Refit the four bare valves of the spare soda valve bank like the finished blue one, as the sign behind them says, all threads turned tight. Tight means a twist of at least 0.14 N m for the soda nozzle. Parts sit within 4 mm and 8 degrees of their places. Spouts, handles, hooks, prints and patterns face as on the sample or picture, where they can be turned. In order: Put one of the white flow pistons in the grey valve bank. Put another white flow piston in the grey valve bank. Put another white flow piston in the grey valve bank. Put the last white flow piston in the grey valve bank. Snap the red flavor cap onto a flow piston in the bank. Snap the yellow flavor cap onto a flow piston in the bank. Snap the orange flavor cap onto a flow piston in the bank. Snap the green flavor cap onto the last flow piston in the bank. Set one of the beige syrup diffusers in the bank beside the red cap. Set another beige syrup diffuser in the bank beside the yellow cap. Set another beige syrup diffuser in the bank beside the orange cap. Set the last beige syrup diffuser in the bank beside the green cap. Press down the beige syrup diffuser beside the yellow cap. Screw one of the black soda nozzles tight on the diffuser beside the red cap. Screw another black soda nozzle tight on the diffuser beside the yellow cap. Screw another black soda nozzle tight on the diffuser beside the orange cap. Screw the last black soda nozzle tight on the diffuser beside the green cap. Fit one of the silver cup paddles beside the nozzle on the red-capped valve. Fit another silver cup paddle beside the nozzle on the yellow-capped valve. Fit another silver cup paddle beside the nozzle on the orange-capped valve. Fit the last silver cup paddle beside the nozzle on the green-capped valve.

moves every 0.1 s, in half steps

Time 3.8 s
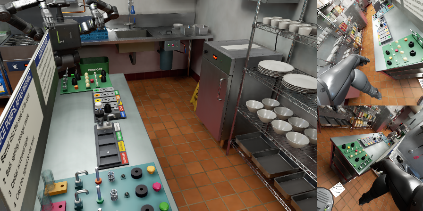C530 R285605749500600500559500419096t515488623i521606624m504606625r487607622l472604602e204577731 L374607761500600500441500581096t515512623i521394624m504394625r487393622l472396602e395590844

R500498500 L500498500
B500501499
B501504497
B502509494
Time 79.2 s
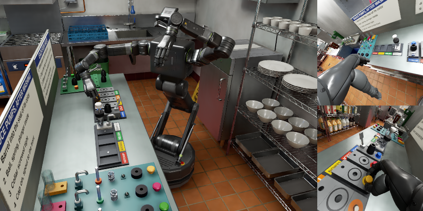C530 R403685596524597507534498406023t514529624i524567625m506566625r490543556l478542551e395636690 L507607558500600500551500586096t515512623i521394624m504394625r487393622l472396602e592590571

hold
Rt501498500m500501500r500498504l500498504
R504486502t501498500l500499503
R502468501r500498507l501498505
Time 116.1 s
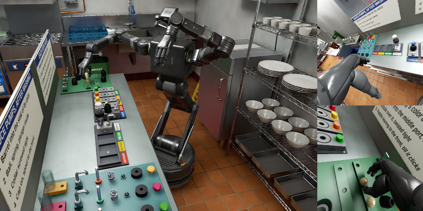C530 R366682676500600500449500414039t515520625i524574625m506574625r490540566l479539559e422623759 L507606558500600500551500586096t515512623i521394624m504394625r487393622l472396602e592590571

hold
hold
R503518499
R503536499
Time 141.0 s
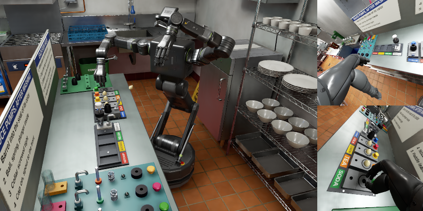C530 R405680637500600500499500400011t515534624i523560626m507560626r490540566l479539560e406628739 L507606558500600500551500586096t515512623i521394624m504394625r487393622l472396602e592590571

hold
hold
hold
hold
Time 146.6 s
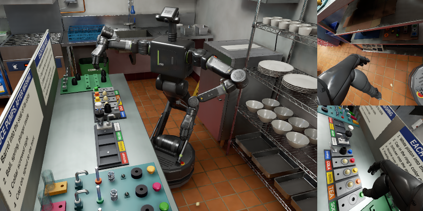C530 R409639621500600500449500414052t515513624i523580626m507581626r490540566l479539560e395625708 L550734567512597520549476584096t515512623i521394624m504394625r487393622l472396602e624639578

L542596532503500497500
L544596538504500495500
L545594540505500498500
L546594543505500498500
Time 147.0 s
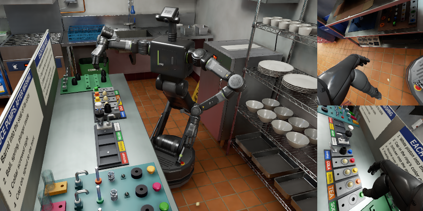C530 R409639621500600500449500414052t515513624i523580626m507581626r490540566l479539560e395625708 L559755575514596524549472583096t515512623i521394624m504394625r487393622l472396602e623647579

L545592545503500497500
L544592549503500497500e486548507
L547588550503500497500e487548509
L547586552505500498500e489550515
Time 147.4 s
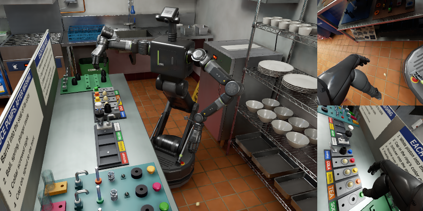C530 R409639621500600500449500414052t515513624i523580626m507581626r490540566l479539560e395625708 L569774585516595527548469582096t515512623i521394624m504394625r487393622l472396602e620657581

L548584555505500498500e490554522
L549582557503500497500e492556527
L550580560503500497500e492556532
L549576566503500497500e492556536
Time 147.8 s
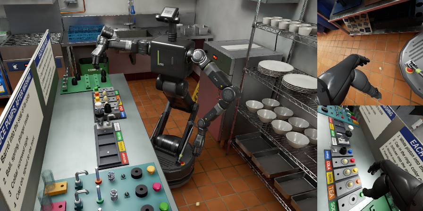C530 R409639621500600500449500414052t515513624i523580626m507581626r490540566l479539560e395625708 L579792598518594530548465581096t515512623i521394624m504394625r487393622l472396602e619669586

L548574568503498497500
L549572571506498496500
L550568573506500496500
L546562572e493550549
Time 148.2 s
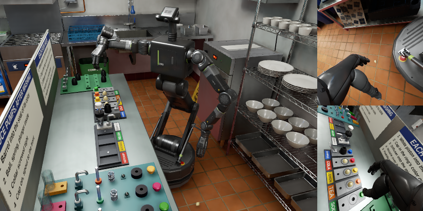C530 R409639621500600500449500414052t515513624i523580626m507581626r490540566l479539560e395625708 L590807613520592534547461579096t515512623i521394624m504394625r487393622l472396602e617680596

L544554568503500497500
L537544559503500497500
L529532546503500497500
L516516527503500497500
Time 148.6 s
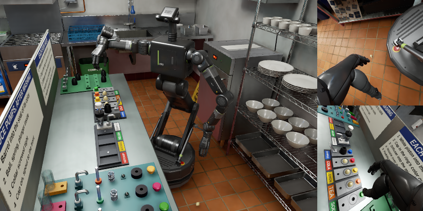C530 R409639621500600500449500414052t515513624i523580626m507581626r490540566l479539560e395625708 L597816625521591536546458578096t515512623i521394624m504394625r487393622l472396602e616688605

hold
hold
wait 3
R498500499
R496502498 L499498497
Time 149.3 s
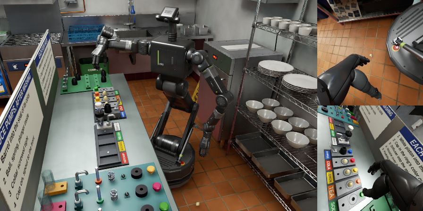C530 R409639621500600500449500414052t515513624i523580626m507581626r490540566l479539560e395625708 L597816625521590537546457578096t515512623i521394624m504394625r487393622l472396602e616689606

hold
hold
hold
B500500502
B501502508
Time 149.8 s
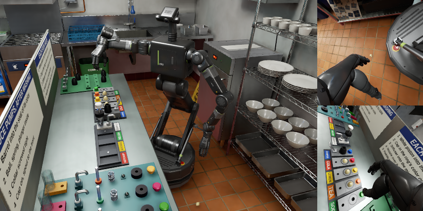C530 R409640621500600500449500414052t515513624i523580626m507581626r490540566l479539560e395625708 L597815625521590537546457578096t515512623i521394624m504394625r487393622l472396602e616689606

B502504516
L501500498 B503506526
B505507534
B506509542
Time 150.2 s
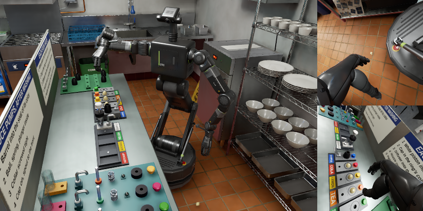C530 R414639611500600499456500410052t515513624i523580626m507581626r490540566l479539560e394625697 L602815628519591538540458581096t515512623i521394624m504394625r487393622l472396602e622689610

R500500496 B506510550
B507512558
B508513564
B508515569
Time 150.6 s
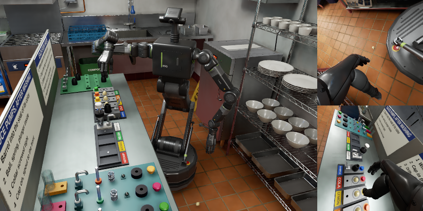C530 R429640588500600500471500404052t515513624i523580626m507581626r490540566l479539560e395625670 L611815636512591541526457587096t515512623i521394624m504394625r487393622l472396602e634689621

B508516573
B509517577
B510517580
B510518582
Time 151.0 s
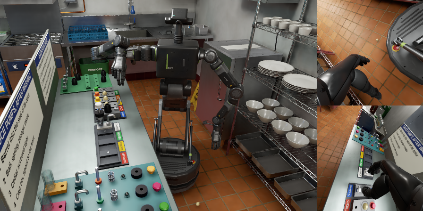C530 R455640561500600500493500400052t515513624i523580626m507581626r490540566l479539560e404625633 L622815649503591542506457590096t515512623i521394624m504394625r487393622l472396602e647689640

B510518584
B510518585
B509518584
B509518580
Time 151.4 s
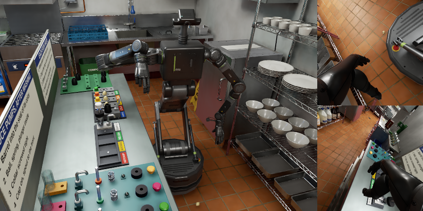C530 R490640539500600500518500402052t515513624i523580626m507581626r490540566l479539560e422625597 L629815666492590542483457589096t515512623i521394624m504394625r487393622l472396602e657689664

B509517578
B509516574
B508515570
B508514566
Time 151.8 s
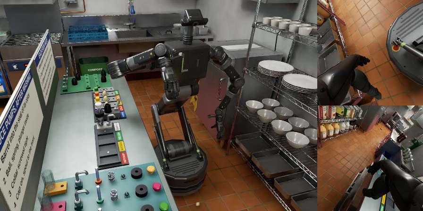C530 R525640528500600500540500408052t515513624i523580626m507581626r490540566l479539560e446625569 L633816682483590539464457583096t515512623i521394624m504394625r487393622l472396602e660689686

B507512559
B506511552
B505509544
B505508537
